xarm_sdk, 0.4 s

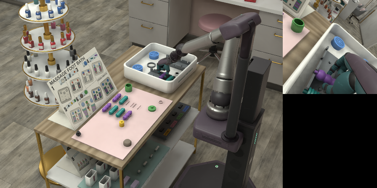R 491 -157 67, 0 0 -100, 100 -5 0, 11, tips 15 28 124, 15 64 126, 6 45 63, -10 43 56, -22 41 51. Base. Camera -449 1700 1474, 41 -69 -60, -86 -51 0
arm.set_servo_cartesian([490.5, -157.2, 66.5, -179.9, 0.3, 87.0])
arm.set_gripper_position(97)
arm.move_thumb(15.3, 28.3, 124.0)
arm.move_index(15.1, 63.8, 125.6)
arm.move_middle(6.5, 44.6, 62.8)
arm.move_ring(-10.3, 42.7, 55.9)
arm.move_little(-21.7, 41.4, 51.0)
base.move(0.0, 0.0, 0.0)

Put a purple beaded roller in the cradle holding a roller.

arm.set_servo_cartesian([490.6, -157.7, 55.1, -180.0, 0.3, 87.0])
arm.set_gripper_position(0)
arm.move_thumb(15.9, 38.4, 121.5)
arm.move_index(17.0, 52.2, 122.4)
arm.move_middle(6.4, 44.6, 62.7)
arm.move_ring(-10.0, 42.1, 56.1)
arm.move_little(-21.0, 40.9, 51.5)
base.move(0.1, 0.0, 0.0)
